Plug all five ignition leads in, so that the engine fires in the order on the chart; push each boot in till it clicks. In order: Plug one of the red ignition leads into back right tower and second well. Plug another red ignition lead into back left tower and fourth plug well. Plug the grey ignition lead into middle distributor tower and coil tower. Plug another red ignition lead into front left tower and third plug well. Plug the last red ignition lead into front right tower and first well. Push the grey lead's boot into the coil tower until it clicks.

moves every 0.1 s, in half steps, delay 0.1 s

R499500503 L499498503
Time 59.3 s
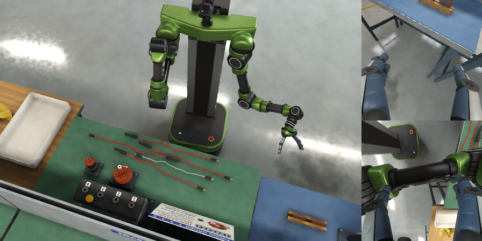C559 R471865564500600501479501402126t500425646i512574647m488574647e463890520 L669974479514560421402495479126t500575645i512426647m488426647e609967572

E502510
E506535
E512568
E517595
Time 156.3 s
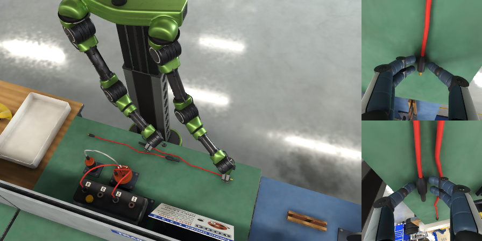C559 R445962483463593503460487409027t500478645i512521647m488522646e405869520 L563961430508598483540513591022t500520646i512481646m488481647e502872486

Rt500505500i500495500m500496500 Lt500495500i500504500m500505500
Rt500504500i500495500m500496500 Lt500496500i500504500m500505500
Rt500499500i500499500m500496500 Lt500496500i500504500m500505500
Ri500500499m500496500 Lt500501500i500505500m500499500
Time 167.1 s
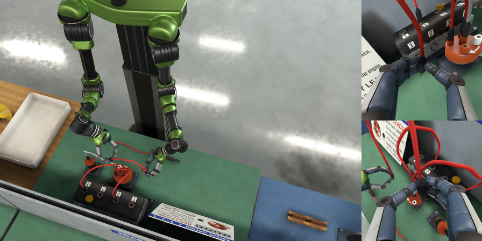C559 R403888425531572438415491447015t500483644i512515646m488514646e372879531 L446930425442540429439535571008t500513644i512487646m488488646e473880533

R431550405472510469500t500524488i500477489m500482492 L384470532494474544500
R434546402471512472500t500525488m500481492 L401468543494472544500
R439544403470514474500 L418468550493470542500
R446544411468516479500m500482492 L435478552495468540500
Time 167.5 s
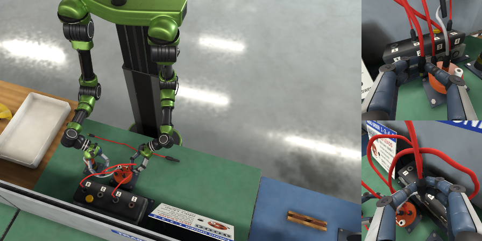C559 R393895410539556427412499453015t500483644i512515646m488514646e368877527 L428925430445524420423520560008t500513644i512487646m488488646e478878543

R457544424469518483500 L451492549495468535500
R469546447471516489500 L470512536497472528500
R483544468477514495500 L485526524498478520500
R493534486485510499500i500476488m500484493 L496524512499486511500
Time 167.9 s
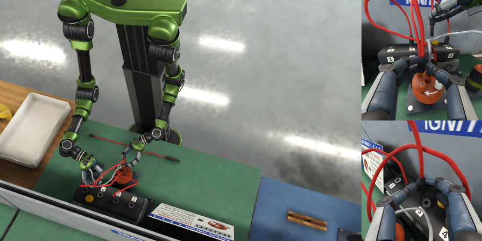C559 R386902397537539416408500460014t500483644i512515646m488513645e366876522 L420923436455513411411505546008t500513644i512487646m488488646e487876549

Rt500524488i500480492
Rt500518492i500485494m500488495
hold
hold
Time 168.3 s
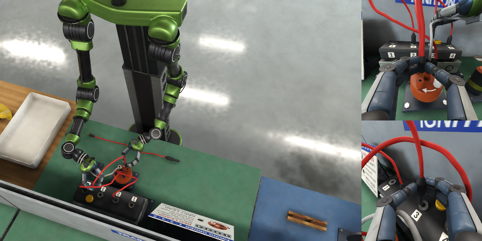C559 R386905396534535413407498463014t500483644i512515646m488513645e366876523 L420926437459511410409503542008t500513644i512487646m488488646e490876548

L499500503
hold
hold
hold
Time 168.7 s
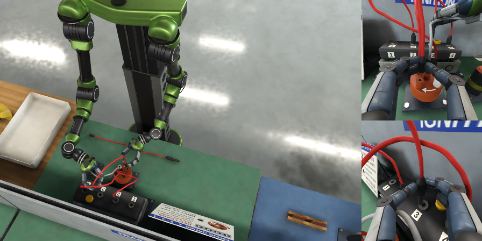C559 R386905396534535413407498463014t500483644i512515646m488513645e366876523 L420926437459511410409503542008t500513644i512487646m488488646e490876548

hold
R503498501 L503500501
hold
hold
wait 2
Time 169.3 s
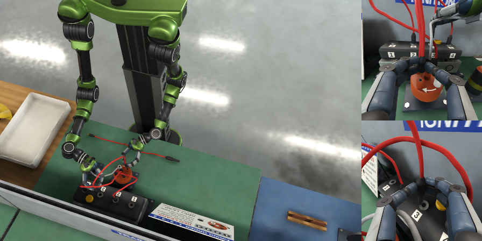C559 R386905396534535413407498463014t500483644i512515646m488513645e366876522 L420926437459511410409503542008t500513644i512487646m488488646e490876548

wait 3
R499512503491498503500 L500506500502500499500
R498524505480496509500 L500514500504498499500
R498536505476496510500 L499518498
R498536505481496511500 L500518500
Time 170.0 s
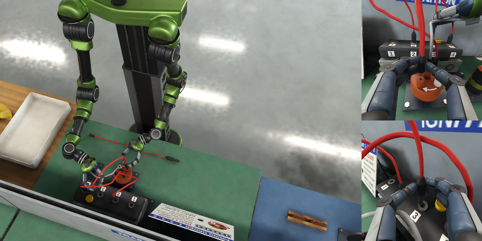C559 R386907396534531411407494463014t500483644i512515646m488513645e366876523 L420928437459513410409502541008t500513644i512487646m488488646e490876548

R499530504487498506500 L500514500502500499500
R499520503 L501512502
R499512504 L501512502
R501510504 L501512502
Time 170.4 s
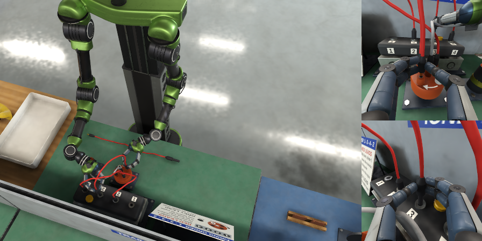C559 R386912396534526410408488462014t500483644i512515646m488513645e366876522 L420930437460514410409502541008t500513644i512487645m488488646e489876546

R501510504 L501510502
R501512502 L501510502
hold
hold
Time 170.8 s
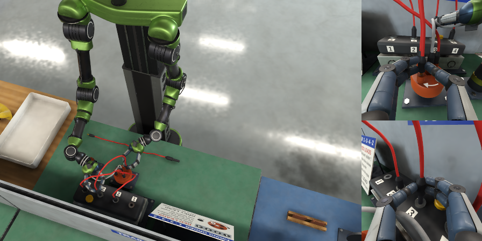C559 R386914396534525409408488462014t500483644i512515646m488513645e366875522 L420932437460514410409502541008t500514644i512487645m488488646e489877545

hold
hold
R501512502 L501508502
R501524502 L501514502
R501534504 L501518502
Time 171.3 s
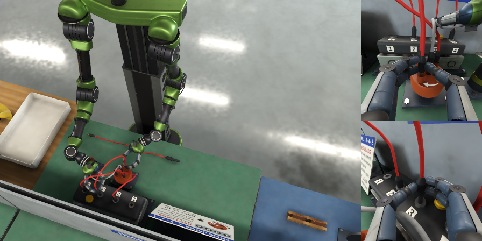C559 R386914396534525409408488462014t500483644i512515646m488513645e366875522 L420932437460514410409502541008t500514644i512487645m488488646e489877545

R501536504 L501520502
R499540504t500520491i500483493m500487494 L501520502
R499544503t500522489i500481492m500484493 L501522502
R499542503t500525488i500479491m500482492 L500526500t500477489i500523487
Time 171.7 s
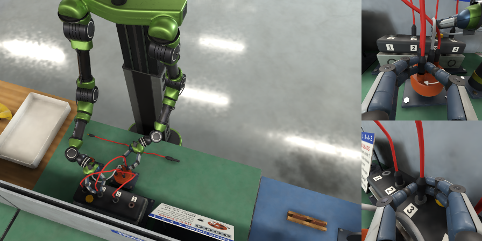C559 R386919396534524409408488462014t500483644i512516646m488513645e365874520 L420934437459513409409502541008t500513644i512487645m488488646e488877544

R499550503t500526487i500477490m500481492 L500528500
R501550502t500525487 L500526500
R501544502 L500526500t500474485i500519491m500521490
R499538503
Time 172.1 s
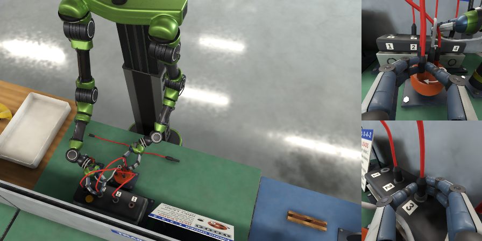C559 R386922396534523409408487462014t500484644i512516646m488513645e365873517 L420935437459512409409502541008t500514644i512487645m488488646e488878543

hold
hold
hold
R498514501 L501514502
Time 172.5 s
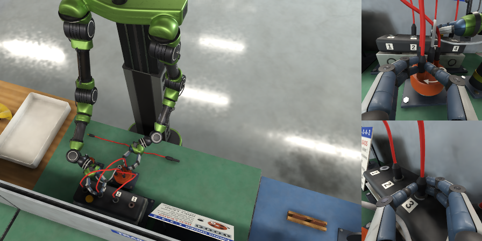C559 R386924396534523409408487462014t500484643i512516646m488513645e365873516 L420935437459511409409503541008t500513644i512487645m488488646e487878542

R498504501 L503504501
R498498501 L500498500
R498494501 L500496500
R498494501 L501496502
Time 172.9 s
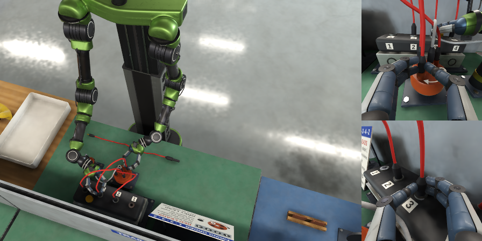C559 R386924396534525409408488462013t500484644i512516646m488513645e365874518 L420935437459513410409502541008t500513644i512487645m488488646e488878543

L501496502
hold
hold
Ri500478491 Lt500480490i500515494m500516493
Rt500517493i500485494m500488495 Lt500493497i500505498m500506498
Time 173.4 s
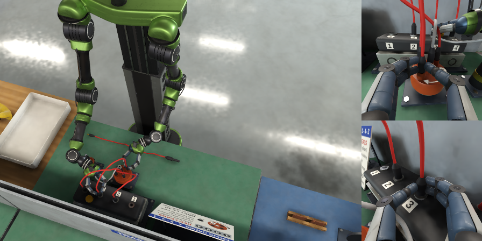C559 R386924396534525410408488462013t500484644i512516646m488513645e365874519 L420935437460514410409502541008t500513644i512487645m488488646e488877544

Rt500503499i500498498m500501499 Lt500501500i500499500m500499500
Rt500492502i500508500m500510501 Lt500502500i500498500m500498500
Rt500491501i500509500m500512501 Lt500503500i500497500m500497500
Rt500490502i500509501 Lt500503500i500496500m500496500
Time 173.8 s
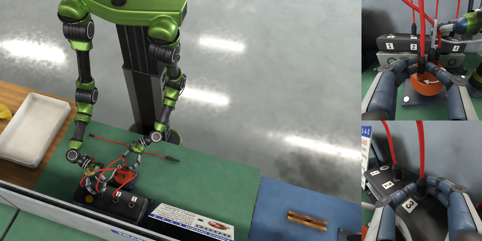C559 R386923396534525410408488462022t500480645i512519646m488518646e365874519 L420934437460514410409502541013t500516644i512485646m488486646e488877544

Rt500493501i500504501m500505501 Lt500506500i500495500m500493500
Rt500495501 Lt500505501i500496501
Lt500504501i500497501
Rt500499500i500499500m500502500 Li500498501
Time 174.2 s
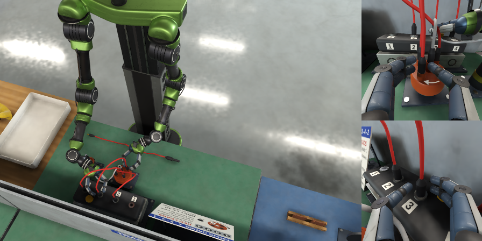C559 R386923396534525409408488462036t500472646i512525647m488524647e365874518 L420934437460514410409502541024t500521645i512480646m488479646e488877544

R498498507500498500500m500502500 L502500506
R491492524501496502500t500501500 L510496524501500497500i500499500
R480486547503492503500t500501500 L519492544502502493500
R466480562509482507500t500502500 L528492556505506484500
R452478569517474511500t500502499m500504500 L532492557505510473500
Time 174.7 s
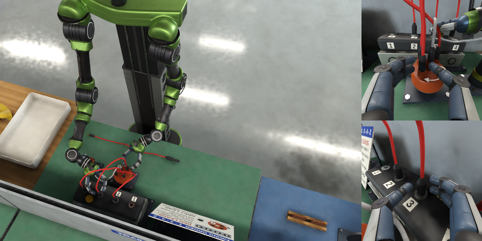C559 R385922398536526410409487460035t500472646i512525647m488523647e365875521 L421934439460515410409503541027t500522645i512479647m488478646e490876547

R442480566521468518500m500502500 L533496548508512461500
R434480559524470521500m500499500 L536502536510514456500
R427488553524474526500 L537508527512514454500
R423492548524478528500 L539510520511516452500
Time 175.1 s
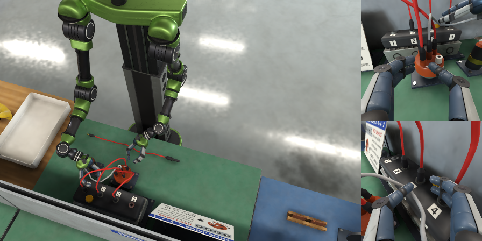C559 R377919409546538419417485446034t500474645i512524647m488526647e362876524 L426934447457526413414517547027t500522645i512478647m488478646e490872557

R421500546522482528500 L539512520511516452500
R417506548521484531500 L541512520511516452500
R416514552519488531500 L541512522511514452500
R418520556517490532500 L541514522513514451500
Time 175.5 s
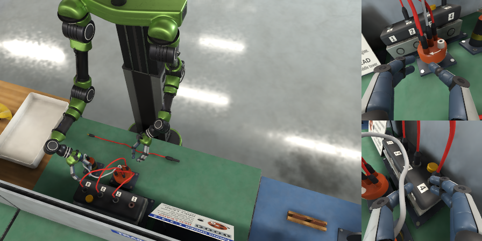C559 R365920417547554430426481435033t500474645i512524647m488525647e359875523 L432936450459542419425535556027t500522645i512478647m488478646e487870562

R425528564516492533500t500500501 L543514519511514452500
R432536574512494534500 L546516518511514452500
R446540588510496537500 L550516517511516452500
R457544602509498537500 L552518516511516452500
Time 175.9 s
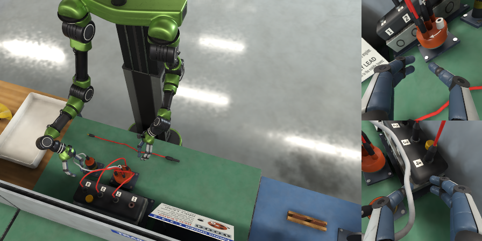C559 R352924426539568437433474430033t500474646i512524647m488525647e357876525 L439939454465557425441549564027t500522645i512478647m488478646e487870564

R470546614507498540500 L554516515511516452500
R482548625507498538500 L556518515511516452500
R494548631505496539500 L556518515511516452500
R503548637505494539500 L556518515511516452500
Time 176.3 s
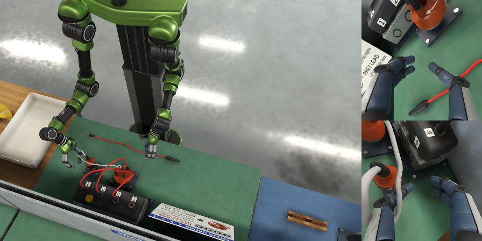C559 R347931442523577441440464429032t500476646i512524647m488525647e363880538 L448942456475569432462558572027t500522645i512478647m488478646e486870563

R508548645507490538500t500497500 L554516515511516452500
R508550654507488538500t500494500 L550514517511516452500
R511552661506484536500t500491500 L546512518511516452500
R515536641499484534500t500495500 L545510520511516452500
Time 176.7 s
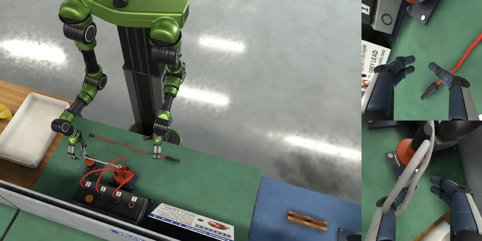C559 R348939460504586449448459425030t500478646i512525647m488525647e372881555 L458946457488578439484560579027t500522645i512478647m488478646e488871560

R524532619506490536500t500499500 L550514515513516453500
R529532607512492536500t500501500 L554518504513516453500
R530534604519496536500 L555520500514516455500
R529534608523498535500 L554520502512516456500
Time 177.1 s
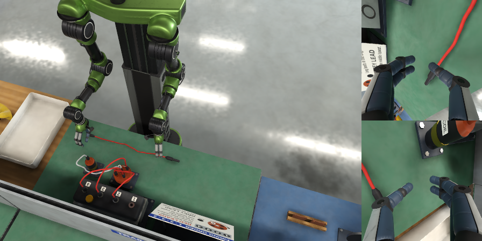C559 R349944483491586451461451422034t500473646i512525647m488525647e380879575 L465948461503583444507556583027t500522645i512478647m488478646e489873556

R525532603521500529500 L547516507510514463500
R519526591516500522500 L536512511509510470500
R511516562511500513500 L522506509506506481500
hold
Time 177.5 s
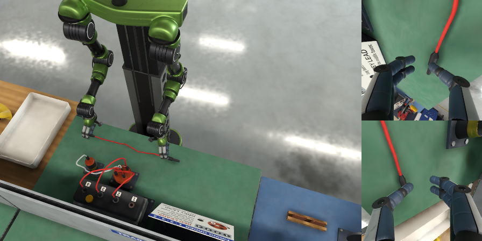C559 R354949499476589460470455416034t500474646i512524647m488525647e380875588 L474951461517584448525547585027t500522645i512478647m488478646e490874553

hold
hold
hold
hold
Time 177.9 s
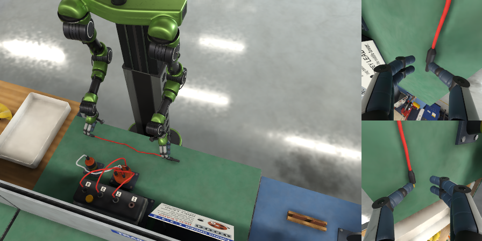C559 R354950503474589463472456415034t500474646i512524647m488525647e379874591 L475951462520584450528544585027t500522645i512478647m488478646e490874552

hold
R501502502 L500500500
R502502499 L500502500
hold
